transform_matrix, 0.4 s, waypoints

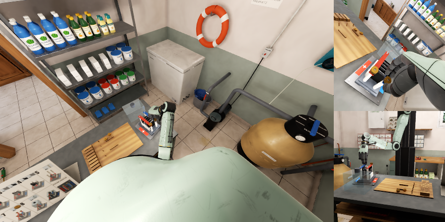R 497 -295 162, 0 -1 -100, 98 21 0, 27, tips 19 33 148, 31 79 150, 8 79 150, -13 49 79. Base. Camera 84 -49 940, 43 -39 -82, -67 -74 0
matrix: -0.206 0.979 0.001 0.497 0.979 0.206 -0.012 -0.295 -0.012 -0.001 -1.000 0.162; gripper: 0.027; thumb: 0.019 0.033 0.148; index: 0.031 0.079 0.150; middle: 0.008 0.079 0.150; ring: -0.013 0.049 0.079
base: 0.000 0.000 0.000

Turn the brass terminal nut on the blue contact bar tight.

matrix: -0.714 0.700 -0.004 0.497 0.700 0.714 -0.002 -0.296 0.002 -0.004 -1.000 0.162; gripper: 0.017; thumb: 0.019 0.037 0.148; index: 0.031 0.073 0.150; middle: 0.008 0.073 0.150
base: 0.000 0.000 0.001
